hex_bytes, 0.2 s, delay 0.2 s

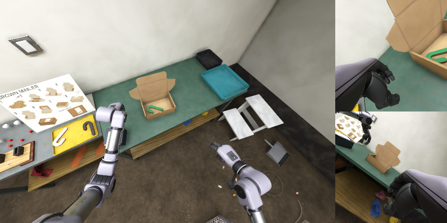R 263 669 100, -16 94 31, -43 -35 84, 30, tips 15 25 124, 22 69 125, 5 69 125, -11 40 66, -27 38 60. L -307 683 348, 0 100 0, 19 0 -98, 35, tips 15 -22 124, 23 -72 125, 5 -72 125, -11 -40 66, -27 -37 59. Base. Head 8 62. Camera 803, 0 88 47, 100 0 0

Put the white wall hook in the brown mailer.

800800800800800800B098008008008008008008008008008008008008008008005257BD7F280E81467FA23800800800800800800800800800800800800800800800800800800800800
